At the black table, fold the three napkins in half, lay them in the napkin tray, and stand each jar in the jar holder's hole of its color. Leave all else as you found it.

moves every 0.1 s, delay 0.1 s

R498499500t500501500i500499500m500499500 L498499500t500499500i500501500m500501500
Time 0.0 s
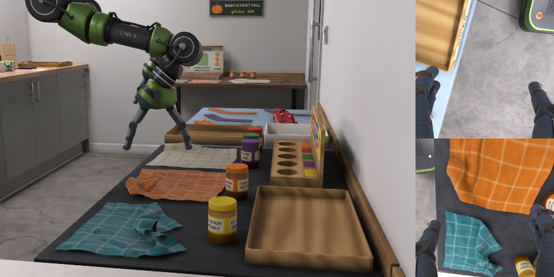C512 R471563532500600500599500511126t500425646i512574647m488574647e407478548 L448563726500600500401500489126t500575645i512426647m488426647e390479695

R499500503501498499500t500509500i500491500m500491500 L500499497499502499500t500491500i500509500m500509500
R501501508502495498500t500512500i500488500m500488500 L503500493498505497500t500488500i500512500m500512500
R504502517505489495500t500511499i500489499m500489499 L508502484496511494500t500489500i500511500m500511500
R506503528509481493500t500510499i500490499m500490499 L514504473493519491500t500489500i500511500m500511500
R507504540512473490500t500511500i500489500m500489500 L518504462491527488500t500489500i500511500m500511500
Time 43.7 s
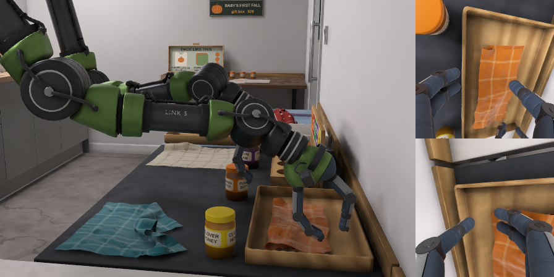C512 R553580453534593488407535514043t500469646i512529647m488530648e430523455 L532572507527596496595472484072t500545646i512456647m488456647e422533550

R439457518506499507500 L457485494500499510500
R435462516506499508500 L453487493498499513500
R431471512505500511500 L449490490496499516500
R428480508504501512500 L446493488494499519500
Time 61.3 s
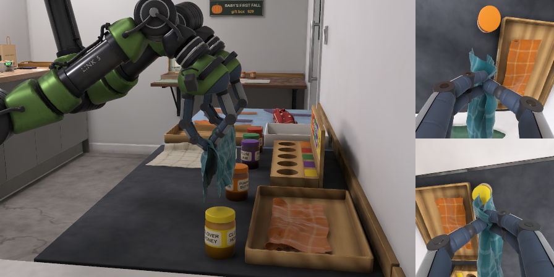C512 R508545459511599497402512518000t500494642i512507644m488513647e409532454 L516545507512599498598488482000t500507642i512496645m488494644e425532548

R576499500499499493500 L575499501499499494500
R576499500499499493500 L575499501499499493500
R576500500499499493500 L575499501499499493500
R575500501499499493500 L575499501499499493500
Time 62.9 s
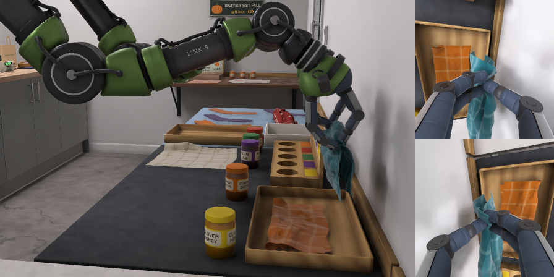C512 R560545459525597495405526516000t500494641i512507644m488513647e444513457 L567545507525597496595474484000t500507642i512496645m488494644e457515541

hold
hold
hold
hold
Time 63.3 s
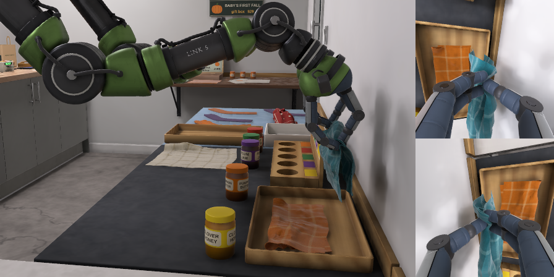C512 R559545459525597495405526516000t500494641i512507644m488513647e444514457 L567545507525597496595474484000t500507642i512496645m488494644e457516541

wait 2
R499504500500500499500 L499504500500500499500
R498509500500500498500 L498509500500500498500
R497520500500501497500 L497520500500500496500
R496529501500501495500 L496530501499500495500
R495540501499500493500 L495540501499500493500
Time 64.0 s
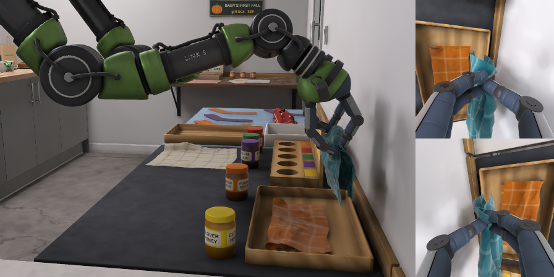C512 R559550459527596495405528517000t500494641i512507644m488513647e442515457 L567549507528596495594472484000t500507642i512496645m488494644e454517541

R493546501499500491500 L494548501498500492500
R488550502499500490500 L490550502498500490500
R483548503499500489500 L484548502498500489500
R476544504499500489500 L477544503498500489500
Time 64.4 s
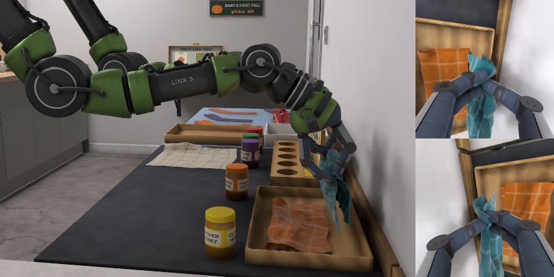C512 R557564460536593494408537516000t500494641i512507644m488513647e434521457 L565564508536593494592463484000t500506642i512496645m488494644e447523543

R471540505498500488500 L471540504498500488500
R467536506498500489500 L468536505498500488500t500489495
R466533506498499489500 L466534506499500489500
R467531505498499490500 L468531505499500490500
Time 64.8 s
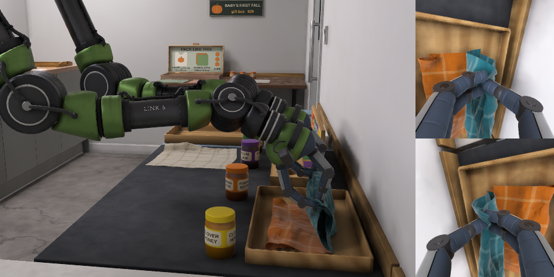C512 R549575461547588492413548516000t500494641i512507644m488513647e421528457 L557576509547588492586452485000t500506642i512496645m488494644e434529547

R470529505499500491500 L470529505499500491500
R473526505499500493500 L473526504499500493500i500513494
R477522504499500494500 L476523503499500494500t500489495
R481517503 L481517502499500496500
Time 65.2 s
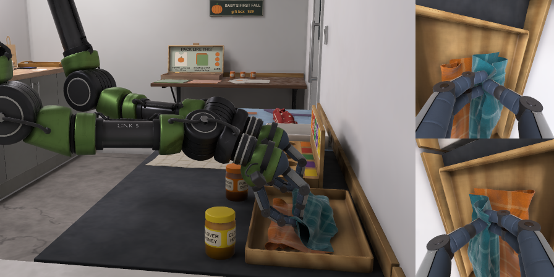C512 R540584463554584491418555515000t500494641i512507644m488513647e412531456 L549584510554583491582445486000t500506642i512496646m488494644e425532550

R486512502499500497500 L486512502499500497500
R492506501500500498500 Lm500509496
L496503501t500488495
hold
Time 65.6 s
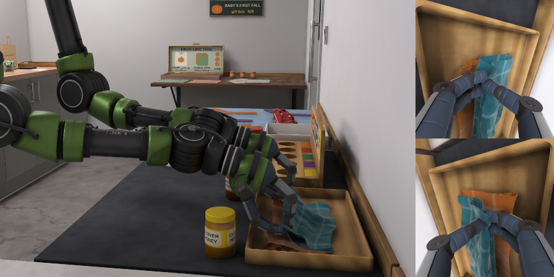C512 R537587463556582490419557514000t500494641i512507644m488513647e408532456 L546587511557582490581443486000t500506642i512495646m488494644e422533552

R499500500
Lt500488494
Li500514493
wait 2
R499498500
L499498501
hold
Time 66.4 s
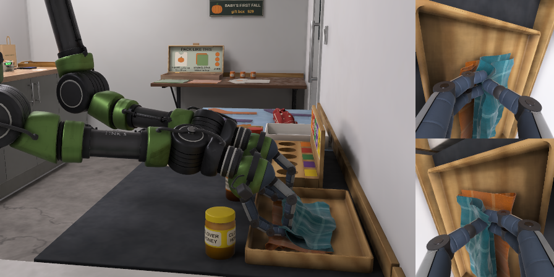C512 R537587463556582490419557514000t500494641i512507644m488513647e408532456 L545587511557582490581443486000t500506642i512495646m488493645e422533552

hold
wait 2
Rt500508496i500493497m500486494 Lt500490495i500512494m500508496
Rt500499500i500501500m500494497 Lt500500499i500502498m500500499
Rt500489503i500509502m500503499 Lt500510502i500490500m500491501
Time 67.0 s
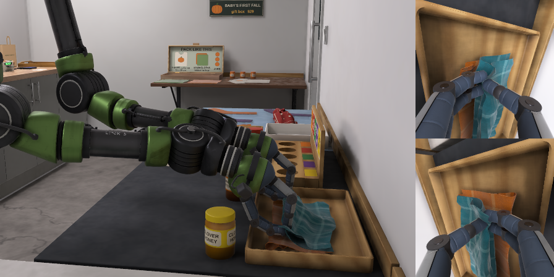C512 R537587463556582490419557514000t500494641i512507644m488513647e408532456 L545587511557582490581443486000t500506642i512495646m488493645e421533552

Rt500486504i500512503m500506500 Lt500514503i500486501m500488502
Rt500487503i500511502 Lt500514503i500486501m500489502
Rt500494502 Lt500507502i500492501
Li500497500
